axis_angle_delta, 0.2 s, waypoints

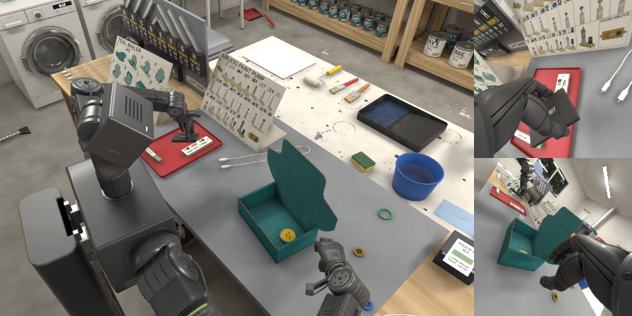R 471 -248 199, 17 33 -93, 43 82 37, 34, tips 13 16 104, 17 62 105, 4 62 105, -10 63 102, -23 64 91. L 411 469 135, -7 -26 -96, -54 -80 25, 62, tips 13 -3 105, 17 -79 107, 3 -77 105, -10 -78 102, -23 -75 92. Base. Camera 9 -597 1089, 36 62 -69, 86 -51 0

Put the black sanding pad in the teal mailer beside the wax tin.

right position: 0.0 0.0 0.0; gripper: 3.3; thumb: -0.1 0.0 0.0; middle: 0.0 0.0 0.0; ring: 0.0 -0.1 -0.1; little: -0.1 0.0 0.1
left position: 1.7 -6.4 0.1; rotation: -0.31 -0.16 -0.94 13.4; gripper: 4.7; thumb: 0.0 -2.2 -0.2; index: 0.0 0.4 0.0; middle: 0.0 0.9 0.0; ring: 0.1 0.4 0.0; little: 0.0 -0.2 -0.1
base: 0.0 0.0 0.0
